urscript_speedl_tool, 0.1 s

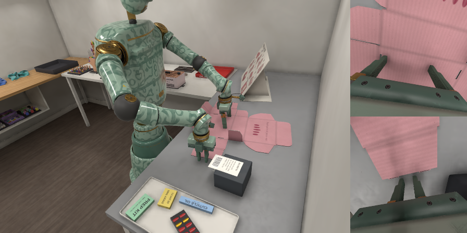R 42 659 685, -1 100 -1, 92 0 -40, 23. L 210 655 964, 8 100 -3, -40 0 -92, 109. Base. Camera 671, -7 52 85, 99 13 0

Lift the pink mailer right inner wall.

speedl(in_tool([0.025, 0.019, -0.010, -0.01, 0.00, -0.26]), a=5) # right
rq_move(202) # right
speedl(in_tool([0.000, 0.000, 0.000, 0.00, 0.00, 0.00]), a=5) # left
rq_move(0) # left
set_base([0.000, 0.000, 0.00])
